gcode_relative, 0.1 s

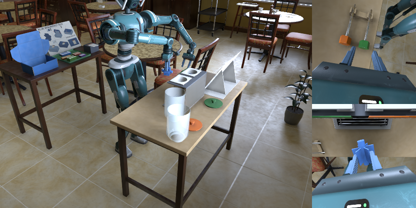R 435 -29 238, 0 1 -100, 27 -96 -1, 34. L 316 449 66, 5 -62 -79, -100 -9 0, 49. Base. Camera 1453 -1542 1009, -51 69 -51, 80 60 1

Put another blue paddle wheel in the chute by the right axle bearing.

T1 G91 G1 X17.1 Y-9.4 Z16.3 A-0.4 B-0.2 C-1.7 S0.0
